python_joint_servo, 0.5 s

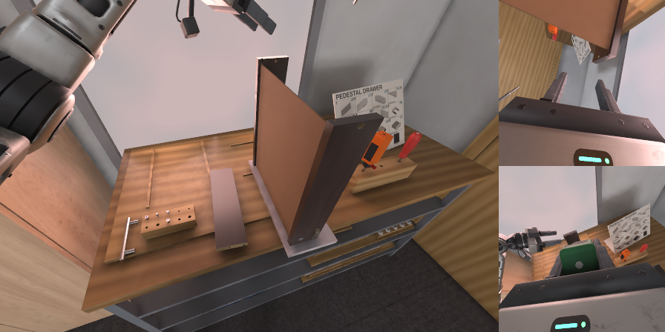R joints 151 49 -88 101 90 -93 52, 418 -220 669, 87 0 -49, -1 -100 0, 42. L joints 96 3 -50 49 -92 71 -22, 615 -81 499, 34 -77 -54, 91 40 0, 55. Torso joints 481. Base. Camera 126 -9 542, 75 -8 -66, -10 -99 0
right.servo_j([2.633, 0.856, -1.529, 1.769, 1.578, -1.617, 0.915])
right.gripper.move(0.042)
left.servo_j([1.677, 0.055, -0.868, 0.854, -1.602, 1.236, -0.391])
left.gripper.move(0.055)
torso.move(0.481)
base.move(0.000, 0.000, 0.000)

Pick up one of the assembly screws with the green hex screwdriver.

right.servo_j([2.628, 0.853, -1.531, 1.764, 1.573, -1.612, 0.913])
right.gripper.move(0.032)
left.servo_j([1.679, 0.047, -0.868, 0.832, -1.600, 1.235, -0.405])
base.move(-0.102, 0.000, -0.002)
